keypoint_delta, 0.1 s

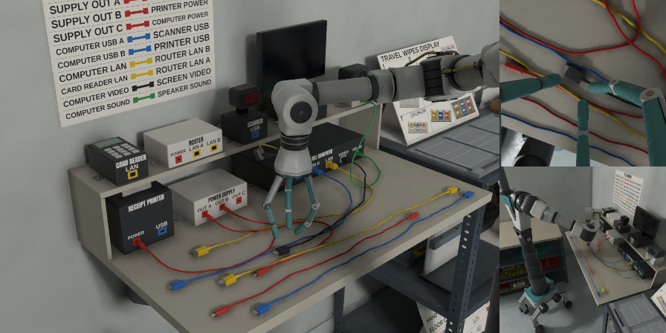R 87 711 1187, -2 100 -2, 82 3 57, 33, tips 0 -38 200, 13 8 200, -13 8 199. Base. Camera 1621, 0 42 91, 100 1 0

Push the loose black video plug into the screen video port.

R500524500495500499503500504i500500500m500500500 B500500500
